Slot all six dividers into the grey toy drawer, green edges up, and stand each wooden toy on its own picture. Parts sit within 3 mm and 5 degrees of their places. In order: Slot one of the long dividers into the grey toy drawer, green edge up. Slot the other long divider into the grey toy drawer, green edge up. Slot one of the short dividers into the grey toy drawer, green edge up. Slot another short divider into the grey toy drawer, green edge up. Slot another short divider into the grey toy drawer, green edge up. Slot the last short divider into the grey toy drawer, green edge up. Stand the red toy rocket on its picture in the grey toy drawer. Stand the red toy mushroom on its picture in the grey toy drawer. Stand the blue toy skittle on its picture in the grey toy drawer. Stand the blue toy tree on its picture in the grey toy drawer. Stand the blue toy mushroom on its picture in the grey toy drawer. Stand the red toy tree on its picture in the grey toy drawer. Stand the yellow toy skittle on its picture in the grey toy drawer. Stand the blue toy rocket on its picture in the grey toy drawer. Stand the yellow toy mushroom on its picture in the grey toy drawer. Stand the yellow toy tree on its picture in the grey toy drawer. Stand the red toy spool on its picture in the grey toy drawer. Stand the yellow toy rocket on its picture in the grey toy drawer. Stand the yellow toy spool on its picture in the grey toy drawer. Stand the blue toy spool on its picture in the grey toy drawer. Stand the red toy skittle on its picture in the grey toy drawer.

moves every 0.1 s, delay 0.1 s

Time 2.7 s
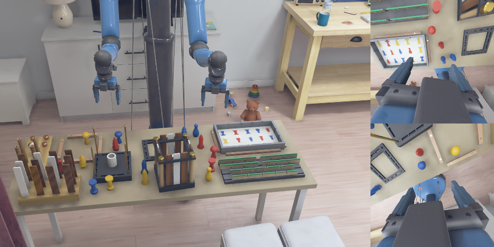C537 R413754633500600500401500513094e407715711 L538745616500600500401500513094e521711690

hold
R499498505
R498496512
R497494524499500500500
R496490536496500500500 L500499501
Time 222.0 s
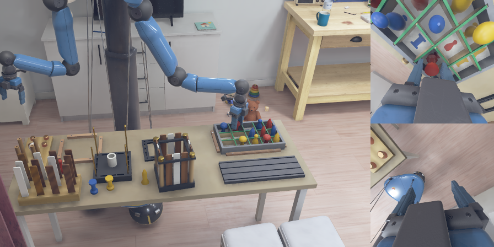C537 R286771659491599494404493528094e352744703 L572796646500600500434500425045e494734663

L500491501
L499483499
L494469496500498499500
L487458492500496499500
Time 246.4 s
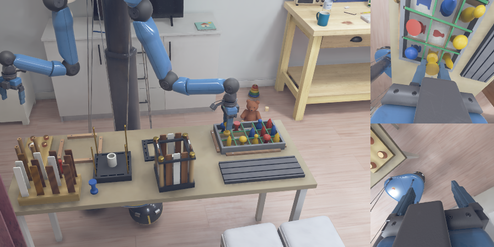C537 R286771659491599494404493528094e352744703 L558784628500600500524500403032e484737658

L499511500
L499517500
L499521500
L500520499
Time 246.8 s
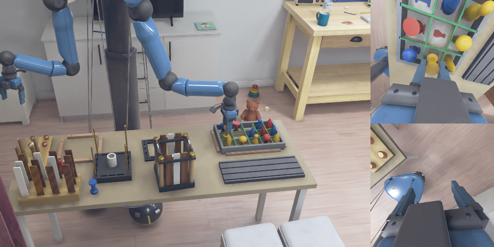C537 R286771659491599494404493528094e352744703 L557790628500600500524500403032e484738658

L500515499
L500509500
L500504501
L500501500
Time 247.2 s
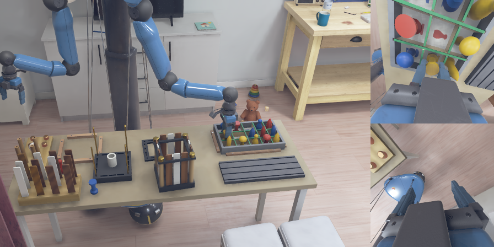C537 R286771659491599494404493528094e352744703 L557796628500600500524500403032e483738659

hold
hold
L500500500500500500516
hold
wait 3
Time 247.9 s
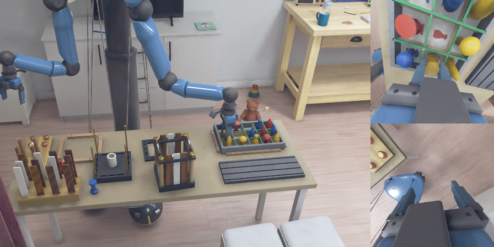C537 R286771659491599494404493528094e352744703 L557796628500600500524500403042e483738659

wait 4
L500499500
L500495500
L500488500
L500475500
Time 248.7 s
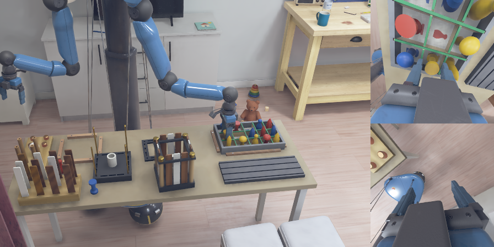C537 R286771659491599494404493528094e352744703 L557794628500600500524500403048e483738659

L500461500
L496452497500502500500
L489451492499506499500
L485460488499508497500
